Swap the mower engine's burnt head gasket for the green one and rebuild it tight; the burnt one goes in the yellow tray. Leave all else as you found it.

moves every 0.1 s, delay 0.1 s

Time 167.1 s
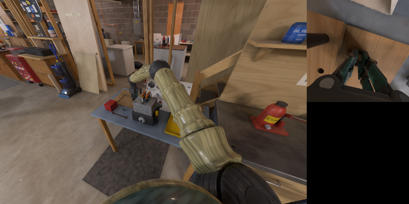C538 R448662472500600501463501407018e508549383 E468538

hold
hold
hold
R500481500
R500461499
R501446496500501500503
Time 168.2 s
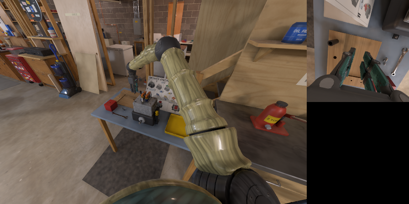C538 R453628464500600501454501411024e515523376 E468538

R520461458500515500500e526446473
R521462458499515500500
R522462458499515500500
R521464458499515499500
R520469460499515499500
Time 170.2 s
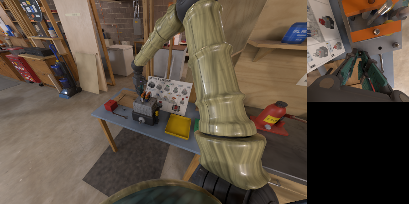C538 R470615430500600500421500439012e531486354 E468538

hold
R498501497501475500500
R496501494501450500500
R497501493500442500500
R498501492499441500500
R500501492499440500500e539520517
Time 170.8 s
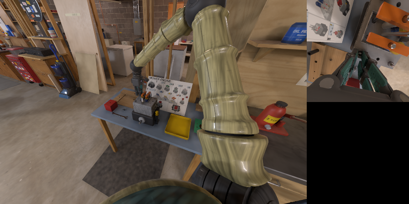C538 R469615427501600501479501402012e539489358 E468538

R502501492499442501500e539522516
R503501494499453501500e530518512
R502501496499470500510e518512508
R500501501499507500509e498500500
R498501505500541500500
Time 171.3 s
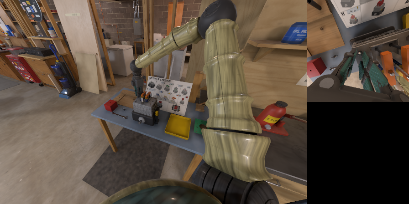C538 R469614424500600501555501417018e555497364 E468538

R497501507500556500500
R498501507500559500500
R501501508500559500500e468485487
R504501507500559500500e469486486
R506501506501559500500e467487485
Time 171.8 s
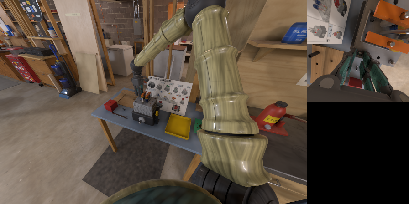C538 R469614429500600500453500412021e540489358 E468538

R506501505501558500500
R505501503500550500500
R504500503500540500488
R503500502500523500500
R500500499501503500500
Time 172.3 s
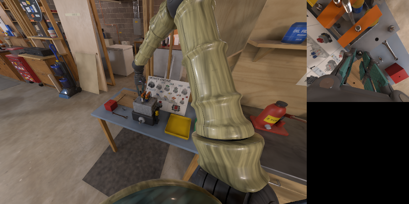C538 R472614431500600500401500484017e523483350 E468538

R497500498501475500500
R494500497500453500500
R494501495499443500496
R495501493499440500500
R496501492499440500500e540516518
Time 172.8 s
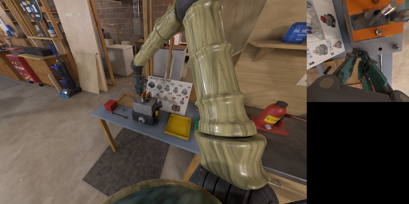C538 R470614429501600501433501426012e531486354 E468538

R498501492499440501500
R500501491499440501500
R502501492499441501500
R503501493499448500500
R503501496499463500510
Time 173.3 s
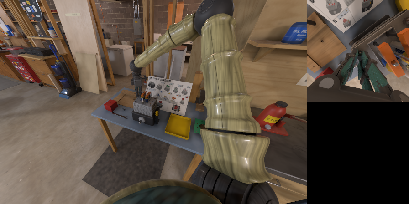C538 R469614426500600501526501404012e550494362 E468538

R501501501499501500509e504504503
R498501504500538500500
R497501506500555500500
R498501507500558500500
R501501509500559500500
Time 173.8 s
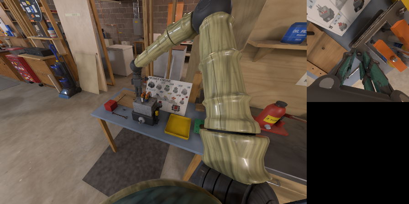C538 R469614427500600500495500400021e548493361 E468538

R504501508500559500500e469486486
R505501506501559500500e469487485
R506500505501557500500
R506500503500550500500
R504500502500540500488
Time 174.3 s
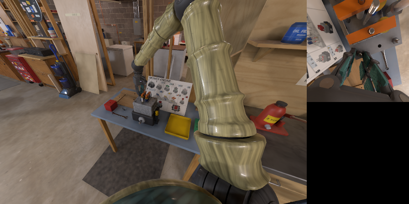C538 R471614430500600500413500450021e529485353 E468538

R502500501500523500500
R500500499501503500500
R497500498501475500500
R494500497500453500500
R494500495499443500496
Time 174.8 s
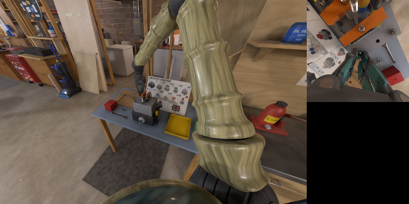C538 R471614430500600501408501462012e525484351 E468538

R495500494500440500500e538514518
R496500492500440500500e540516518
R498501492499440500500
R500501492499441500500
R502501492499442501500
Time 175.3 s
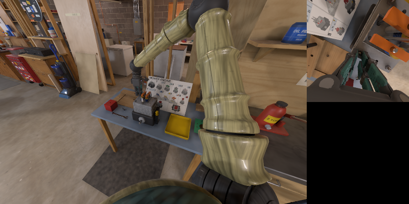C538 R469614427501600501483502401012e543491359 E468538

R503501493499449501500
R504501495499459500500
R503501498499476500500
hold
R501501500
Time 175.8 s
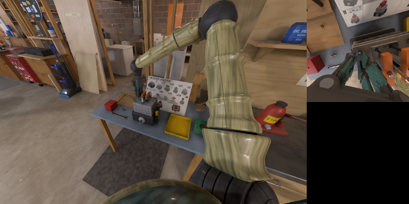C538 R469614424500600501560501420012e556498364 E468538

R501501500500499499500
Re502503502
hold
hold
R499501504500525500510
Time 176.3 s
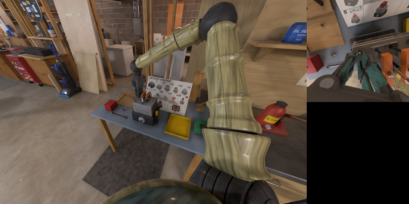C538 R469614424500600501562500421012e557499365 E468538

R498501507500550500509
R498500508500559500500
R499501508500560500500
R502501508500559500500e468485487
R504500507500559500500e469486486
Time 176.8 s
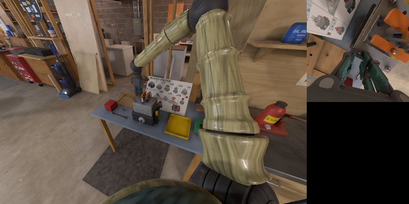C538 R469614428500600500484500401021e544491360 E468538

R505500507501559500500e468486485
R505500505501557500500
R505500503500550500500
R504500502500540500488
R502500501500522500500
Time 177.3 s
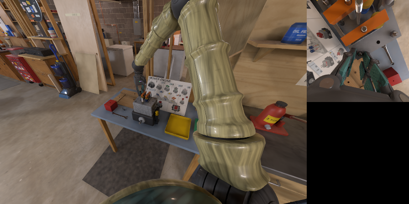C538 R472615431500600500406500466021e527484352 E468538

R500500499500503500500
R497500498500476500500
R494500497500453500500
R494500495500442500496
R495500493500440500500e538514517
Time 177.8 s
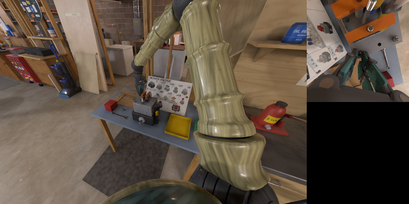C538 R470615430501600501418501443012e529485353 E468538

R497500492500440500500e540516517
R498500492499440501500
R500500492499441500500
R502500492499442500500
R503500494499448500500
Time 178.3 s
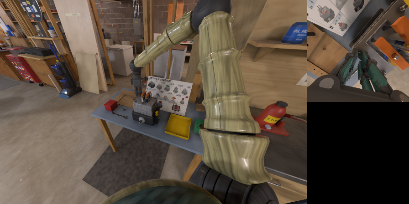C538 R468614426501600501515501401012e547492361 E468538

R504500496499462500510e525516510
R502500501500500500509e505504503
R499500506500538500500e482490494
R497501507500555500500
R497500507500558500500
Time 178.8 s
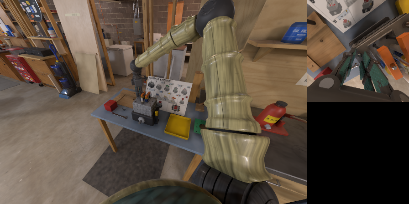C538 R469614426500600501529500404021e551495363 E468538

R501500508500559500500
R503500509500559500500
R504500506501559500500
R505500505501557500500e468488485
R505500503500550500500e474491487
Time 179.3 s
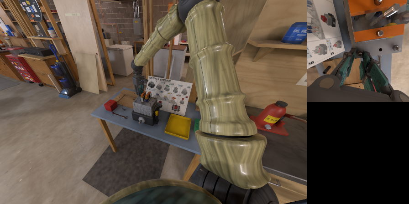C538 R470614430500600501419500441021e533486355 E468538

R505500502500540500488e478493489
R503500501500522500500
R500500499500503500500
R497500498500476500500
R494500497500453500500
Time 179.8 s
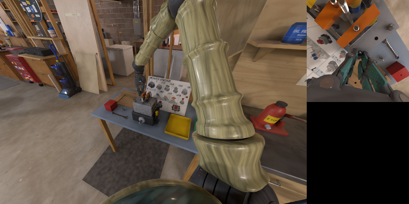C538 R472614431500600500402500479012e525484351 E468538

R494500495500443500496
R495500494500441500500
R497500492500440500500
R498500492499440500500e539518517
R500500492499441500500e540521517
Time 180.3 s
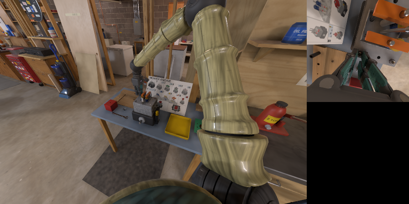C538 R469614428501600502472502404012e540489357 E468538

R502500492499442501500
R504500494499449501500
R504500496499463500510
R502500501499501500509
R499500506500539500500
